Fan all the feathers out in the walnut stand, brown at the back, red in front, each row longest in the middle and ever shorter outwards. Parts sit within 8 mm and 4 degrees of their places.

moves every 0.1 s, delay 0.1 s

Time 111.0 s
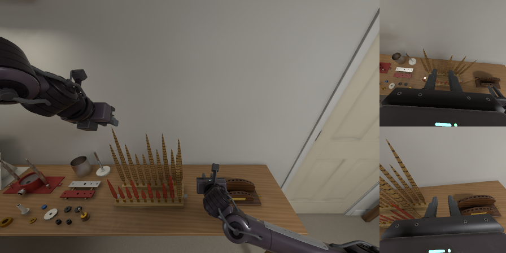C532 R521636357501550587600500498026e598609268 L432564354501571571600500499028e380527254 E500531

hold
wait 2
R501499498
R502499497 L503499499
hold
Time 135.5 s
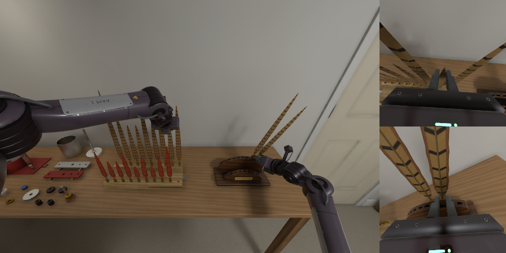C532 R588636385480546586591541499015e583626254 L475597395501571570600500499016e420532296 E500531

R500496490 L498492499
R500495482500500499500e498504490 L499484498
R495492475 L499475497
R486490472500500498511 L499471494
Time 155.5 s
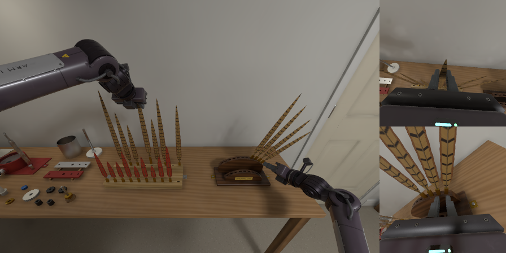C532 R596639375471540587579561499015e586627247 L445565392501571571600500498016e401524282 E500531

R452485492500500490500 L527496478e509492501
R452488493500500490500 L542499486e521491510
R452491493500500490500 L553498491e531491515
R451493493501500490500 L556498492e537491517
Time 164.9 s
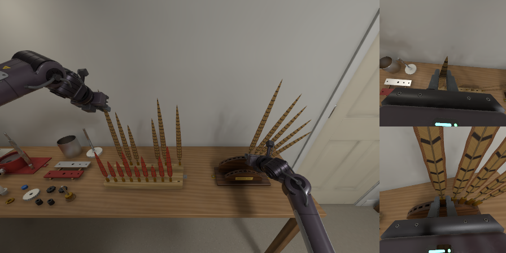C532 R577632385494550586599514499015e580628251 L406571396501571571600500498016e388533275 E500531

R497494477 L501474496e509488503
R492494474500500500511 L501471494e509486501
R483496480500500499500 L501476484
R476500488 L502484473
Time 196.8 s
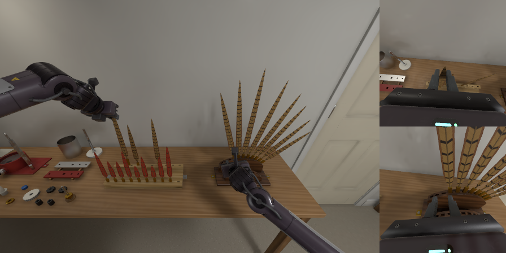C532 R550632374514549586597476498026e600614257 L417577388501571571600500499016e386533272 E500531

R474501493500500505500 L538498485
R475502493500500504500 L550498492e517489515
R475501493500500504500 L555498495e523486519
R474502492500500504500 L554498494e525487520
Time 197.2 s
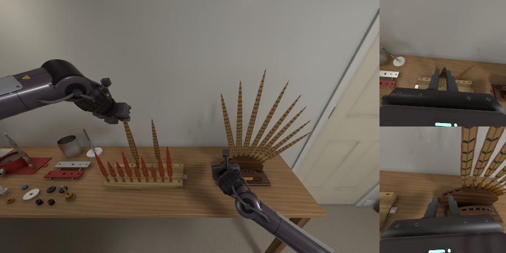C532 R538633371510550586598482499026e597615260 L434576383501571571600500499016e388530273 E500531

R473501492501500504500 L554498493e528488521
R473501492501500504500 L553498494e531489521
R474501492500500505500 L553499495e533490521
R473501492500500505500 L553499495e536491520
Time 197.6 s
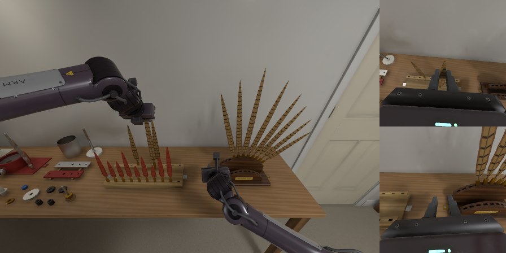C532 R527634368507550586599488498026e593615266 L458575380501571571600500499016e400524281 E500531

R473501492500500504500 L553498494e538492519
R474501492501500504500 L553498494e540493517
R475501492501500504500 L553497494e543494515
R476501493500500503500 L553498494e544497513
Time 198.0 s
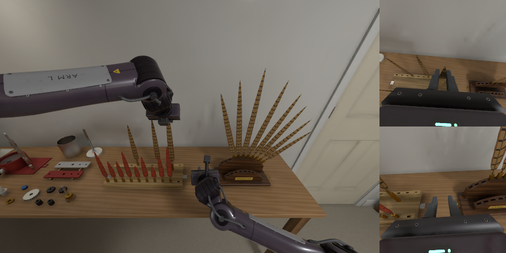C532 R515635365504550587600495498026e587615271 L481575378501571570600500499016e416520288 E500531

R480500496500499503500 L552498494e544499511
R484501501 L547499494e543500509
R489503510500500502500 L536499495e533501505
R492504518 L522499497
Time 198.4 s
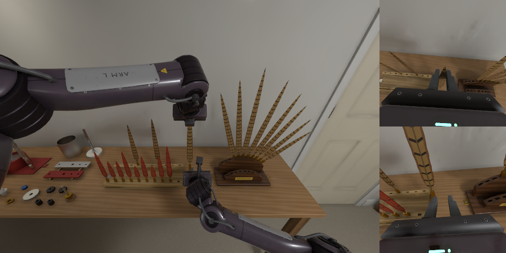C532 R506636367501550587600500499026e580616274 L504575375501571570600500499016e438519293 E500531

R496505519 L509499498
R498504515
R499502508 L499498499
hold
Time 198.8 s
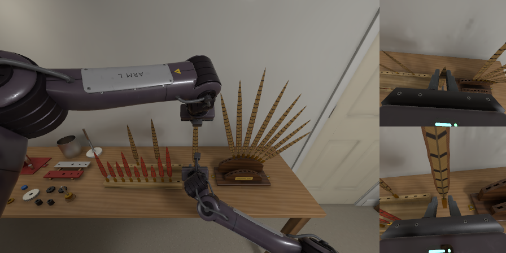C532 R506638373501550587600500499026e576617274 L506575375501571570600500499016e440519293 E500531

hold
hold
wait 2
L498500499
R499498499 L497500498
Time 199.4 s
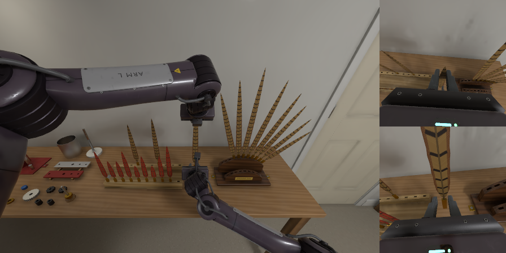C532 R506638374501550587600500499026e576617274 L506574375501571570600500499016e440519293 E500531

L497500498
hold
hold
R500499499500500500481
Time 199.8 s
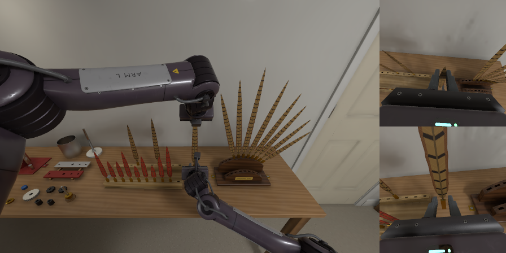C532 R505637374501550587600500499026e576617274 L506575375501571570600500499016e439519293 E500531

hold
hold
hold
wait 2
L500499499501500500512
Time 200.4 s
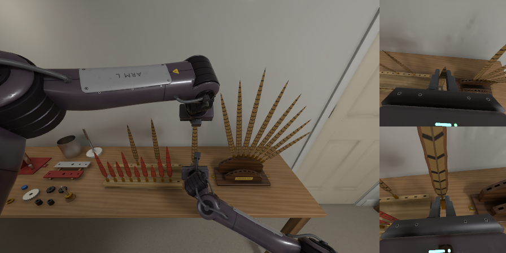C532 R505637374501550587600500499011e576617274 L506575375501571570600500499016e439519293 E500531

hold
L499499498500500500500
R499500499500500500504 L499499498
hold
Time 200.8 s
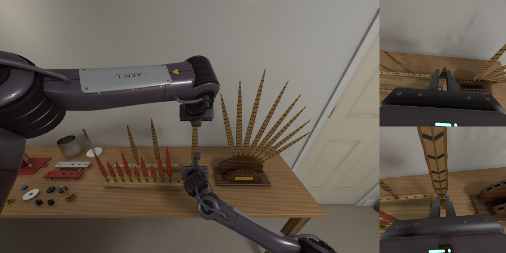C532 R505637374501550587600500499011e576617274 L506575375501571571600500499019e439519293 E500531

hold
hold
R500497502500500499500 L500499494
R501496508500500497500 L500498487
R508494511500500495500 L497498481
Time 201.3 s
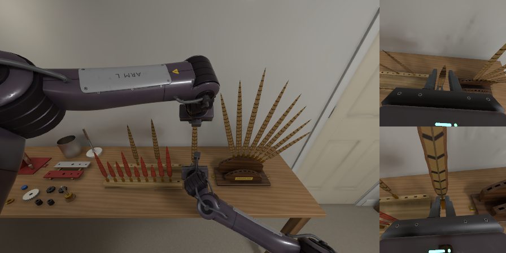C532 R505637374501550586600500499011e576617274 L506575374501571571600500499028e439519293 E500531

R519491508500500493500 L494498476
R532488504500500490500 L486502483
R542485502500500488500e523493495 L476507497e478502499
R547485501500500488500 L466512509e472506499
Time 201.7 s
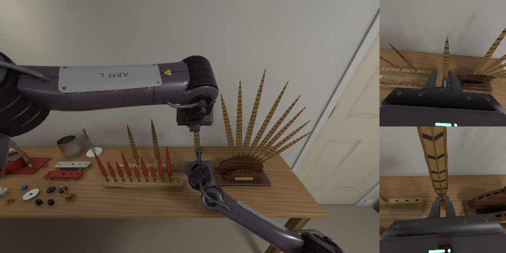C532 R514634378507550586599489499011e579615276 L503574367501570571600500498028e434517291 E500531

R548485500500500487500e531486494 L458515515e468511499
R548485500500501487500 L455516516e466514498
R546484501500501488500 L454516516e467514497
R537488504500500490500 L454516515e468514495
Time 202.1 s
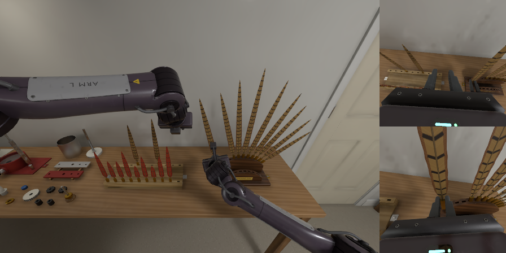C532 R535628379517548586595470499011e593609272 L486581373501571571600500499028e420521290 E500531

R526492511500500493500 L454515516e470515494
R515499515e500496505 L455515516e474515494
R507504516500500499500e497495508 L457515516e477514494
R504507511 L465512512
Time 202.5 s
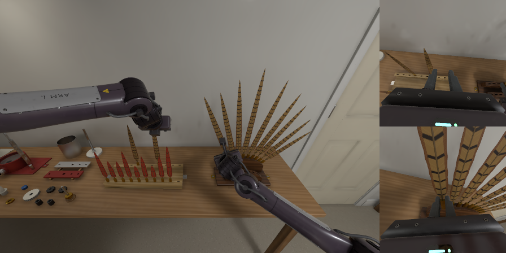C532 R547625383522547586592460499011e597607271 L466588381501571571600500498028e406527288 E500531

R503508504 L477507507
R503505500 L488502503
L496500500
hold
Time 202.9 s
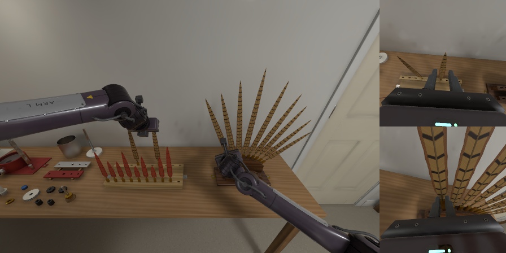C532 R549628386522546586591459499011e597606271 L455592385501571571600500498028e400531285 E500531

hold
hold
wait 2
L502499498
hold
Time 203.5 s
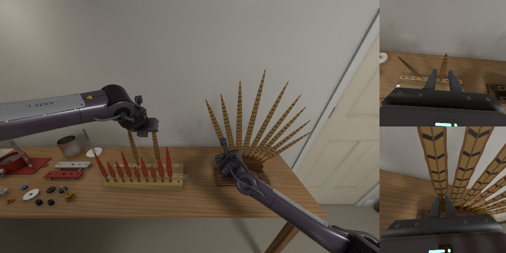C532 R549628386522547586591460499011e597607271 L455592385501571571600500499028e400531285 E500531

hold
hold
R501500500 L500501504
R501502502 L500504511
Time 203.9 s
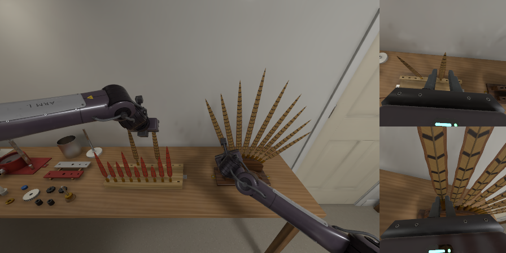C532 R549628386522546586591460499011e597607271 L456592385501571571600500499028e400531285 E500531

R502503501 L501507516
R502503500 L501507518
R503504499 L501506516
R503506498 L501504512e511502508
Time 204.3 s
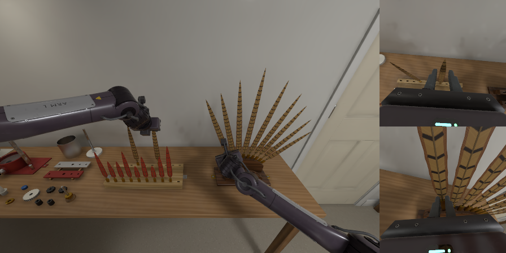C532 R550629387522546586592460499011e597607271 L456595391501571571600500499028e404533289 E500531

L501503506
L501500502
hold
R503507499
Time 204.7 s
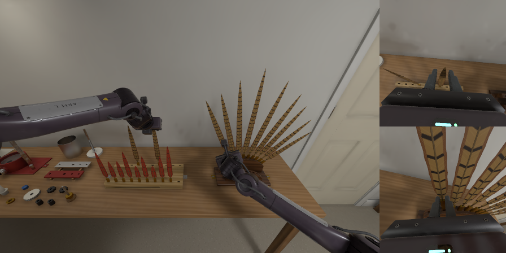C532 R550630387521545587592460498011e598606271 L456597396501571571600500499028e407534291 E500531

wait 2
L502499500
hold
L502500500
hold
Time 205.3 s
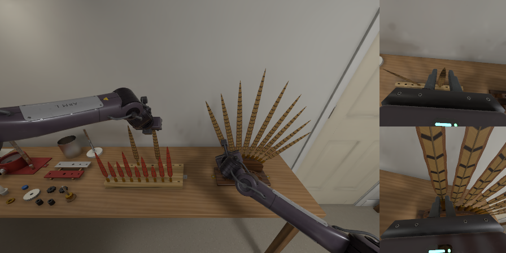C532 R550630387521545587592460498011e598606272 L457597396501571571600500499028e407534291 E500531

hold
hold
R501501499
R499496499
R499495498
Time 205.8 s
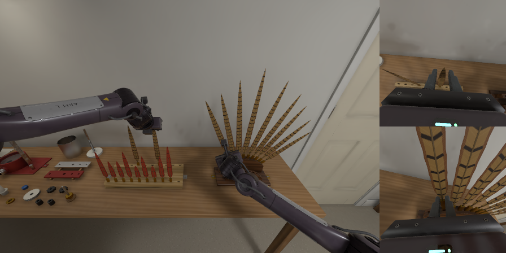C532 R550630387522546586591459499011e597606272 L457597396501571571600500499028e407534291 E500531

R499496496
R500500496
R501502498
R503505499
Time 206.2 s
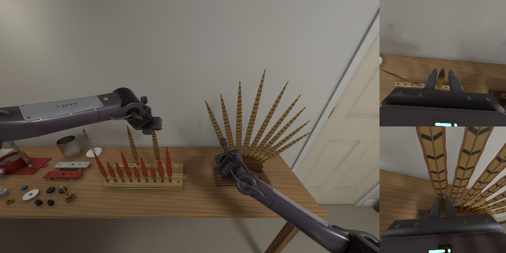C532 R549629386522546586591460499011e597606271 L457597395501571571600500499028e407533291 E500531

R504507499
R503505499
L500499499
hold
